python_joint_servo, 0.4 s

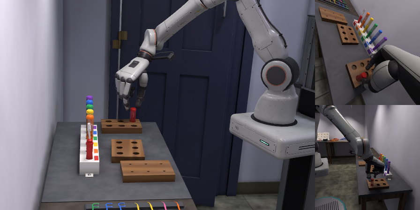R joints 56 28 102 31 62 -127, 477 -377 96, 0 1 -100, 92 39 0, 21, tips 21 37 177, 22 97 178, 9 62 105, -14 57 94, -30 55 85. Torso joints 488. Base. Camera 1148 1167 588, -43 -86 -28, -90 44 6
arm.servo_j([0.979, 0.493, 1.776, 0.538, 1.091, -2.211])
arm.gripper.move(0.021)
arm.move_thumb(0.021, 0.037, 0.177)
arm.move_index(0.022, 0.097, 0.178)
arm.move_middle(0.009, 0.062, 0.105)
arm.move_ring(-0.014, 0.057, 0.094)
arm.move_little(-0.030, 0.055, 0.085)
torso.move(0.488)
base.move(0.000, 0.000, 0.000)

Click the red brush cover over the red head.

arm.servo_j([0.980, 0.530, 1.785, 0.578, 1.054, -2.244])
arm.gripper.move(0.011)
arm.move_thumb(0.021, 0.044, 0.177)
arm.move_index(0.022, 0.088, 0.178)
arm.move_middle(0.009, 0.062, 0.104)
arm.move_ring(-0.014, 0.057, 0.093)
arm.move_little(-0.030, 0.055, 0.084)
